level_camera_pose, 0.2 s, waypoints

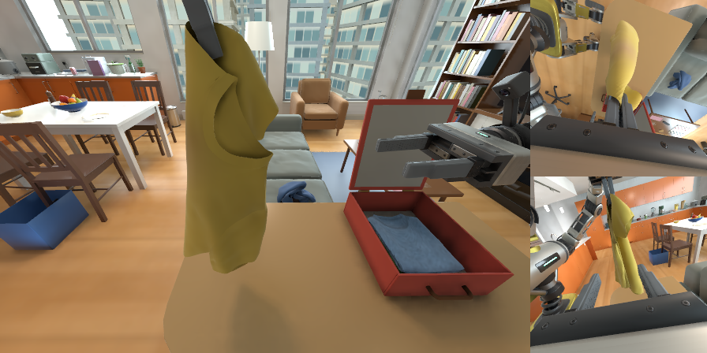R 197 135 252, -100 9 0, 0 0 100, 65. L -61 1 262, 25 97 0, -7 2 100, 3. Base. Head 0 34. Camera 543, 0 56 83, 100 0 0
R549534313400509500500500600065 L485500316525597500493502600003 B500500500 E500500

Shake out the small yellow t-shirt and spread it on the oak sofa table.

L485500316525597500493502600000
